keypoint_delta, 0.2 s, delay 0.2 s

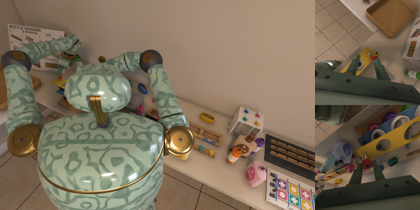R -216 685 662, 25 92 29, -75 -1 67, 29. L -508 659 812, -54 84 -8, -14 0 99, 43. Base. Camera 902, 6 74 67, 100 -8 0

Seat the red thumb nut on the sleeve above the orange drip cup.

R500500499496500504502500498 L513516523499496509491497508 B500500500
